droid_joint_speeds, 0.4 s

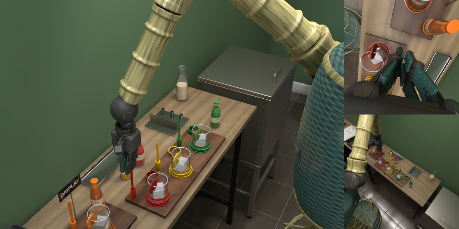R joints 132 0 13 108 -22 -26 -37, 704 -109 1020, 1 0 -100, 91 -42 1, 6. Torso joints 792. Base. Camera 463 911 1946, 8 -82 -57, -100 -9 0

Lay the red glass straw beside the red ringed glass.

[-0.03, 0.00, -0.01, 0.00, -0.01, 0.03, 0.00, 1.00, 0.000, 0.000, 0.000, 0.000]
